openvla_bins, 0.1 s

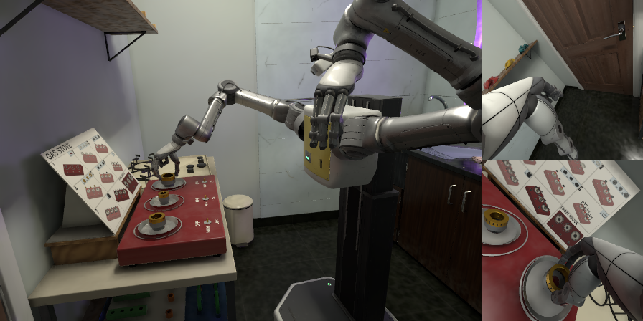R -317 62 1278, 2 93 36, -95 13 -28, 53, tips 13 14 134, 26 83 136, 7 84 135, -11 47 60. L 176 -52 600, 4 96 29, 53 -26 81, 104, tips 9 10 133, 25 -112 135, 6 -113 135, -11 -113 131. Base. Camera 535, -4 -96 -28

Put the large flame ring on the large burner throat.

128 129 129 123 129 126 93 128 128 128 128 128 128 128 128 128 128 128 128 128 128 128 128 128 128 255 128 128 128 128 128 128 128 128 128 128 128 128 128 128 128
